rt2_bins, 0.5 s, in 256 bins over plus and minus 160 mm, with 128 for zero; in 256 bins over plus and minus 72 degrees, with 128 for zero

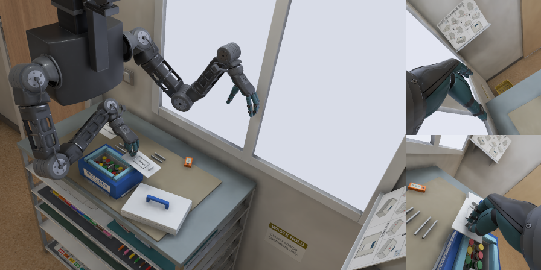R 204 70 158, 13 1 -99, 99 2 13, 1, tips 15 39 124, 24 54 126, 5 55 125, -10 43 56. L 546 343 446, 0 0 -100, -100 0 0, 96, tips 15 12 123, 21 -106 124, 4 -106 125, -13 -107 122. Base. Camera 1176 -808 1270, -45 66 -60, 77 63 11

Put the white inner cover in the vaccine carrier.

0 49 77 126 128 128 128 255 128 128 128 128 128 128 128 128 128 128 128 128 128 128 128 128 128 128 0 128 128 128 128 128 128 128 128 128 128 128 128 128 128 128
